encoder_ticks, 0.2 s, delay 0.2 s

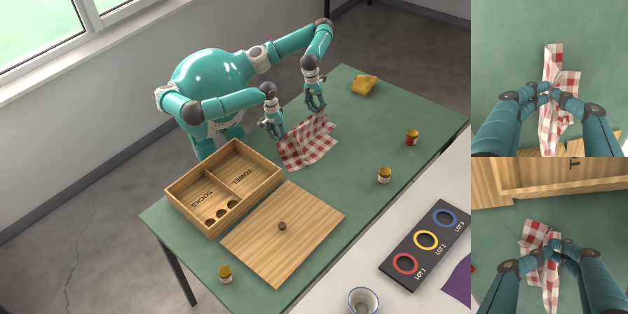R joints 136 33 -84 91 -78 83 74, 475 80 122, 17 4 -99, -96 -21 -17, 0, tips 0 -3 141, 12 6 144, -12 6 144. L joints 111 101 -67 127 -78 88 65, 426 312 122, 17 3 -98, 96 20 18, 0, tips 0 10 142, 12 -7 145, -12 -7 145. Torso joints 387. Base. Camera 1565 -564 1368, -64 26 -72, 49 86 -13
3590,2428,1098,3085,1163,2991,2893,0,0,-3,141,12,6,144,-12,6,144,3314,3196,1281,3498,1156,3054,2793,0,0,10,142,12,-7,145,-12,-7,145,387,0,0,2048

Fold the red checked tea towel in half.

3543,2430,1091,3152,1192,2980,2941,0,0,13,131,12,-9,137,-12,-10,136,3258,3216,1257,3559,1184,3016,2819,0,0,-10,132,12,10,137,-12,11,136,387,0,0,2048
